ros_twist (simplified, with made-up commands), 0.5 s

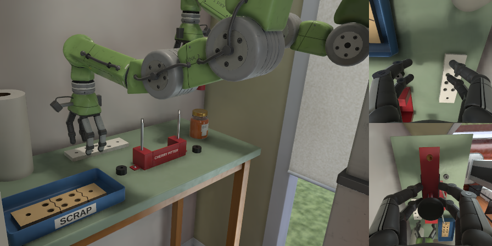R 521 -99 1062, 0 0 -100, -100 1 0, 26, tips 18 -21 145, 18 21 145, -18 21 146, -18 -21 145. L 566 250 877, -1 0 -100, 100 -2 -1, 74, tips 18 45 146, 18 -45 147, -18 -45 146, -18 45 146. Base. Camera -201 660 1246, 65 -68 -33, -71 -70 6

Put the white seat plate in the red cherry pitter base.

right_twist: {linear: {x: 0.000, y: -0.001, z: 0.000}, angular: {x: 0.00, y: 0.00, z: 0.00}}
right_gripper: {position: 0.011}
right_thumb: {thumb_x: 0.000, thumb_y: 0.000, thumb_z: 0.000}
right_index: {index_x: 0.000, index_y: 0.000, index_z: 0.000}
right_middle: {middle_x: 0.000, middle_y: 0.000, middle_z: 0.000}
right_ring: {ring_x: 0.000, ring_y: 0.000, ring_z: 0.000}
left_twist: {linear: {x: 0.116, y: -0.126, z: -0.015}, angular: {x: 0.00, y: 0.00, z: -0.03}}
left_gripper: {position: 0.074}
left_thumb: {thumb_x: 0.000, thumb_y: 0.000, thumb_z: 0.000}
left_index: {index_x: 0.000, index_y: 0.000, index_z: 0.000}
left_middle: {middle_x: 0.000, middle_y: 0.000, middle_z: 0.000}
left_ring: {ring_x: 0.000, ring_y: 0.000, ring_z: 0.000}
cmd_vel: {linear: {x: 0.000, y: 0.000}, angular: {z: 0.000}}
